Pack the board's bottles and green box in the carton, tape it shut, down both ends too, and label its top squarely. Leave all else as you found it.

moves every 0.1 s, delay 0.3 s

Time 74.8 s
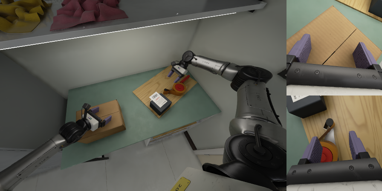C558 R557639377451581466444501583061e618581323 L439637306546555570584500446094e384582206

R539512517501495498500
R525509511501497498500
R512505505
hold
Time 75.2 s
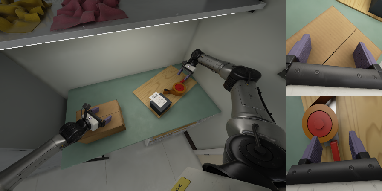C558 R579645387455581463437500577061e612584326 L439637306546555570584500446094e384582206

hold
hold
R499508499500499500500
R498516497
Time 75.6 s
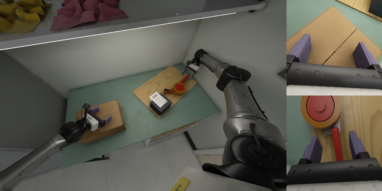C558 R586647390457582462435500576061e607587329 L439637306546555570584500446094e384582206

R496523496500499500500
R497525496
R498526498
R500524499
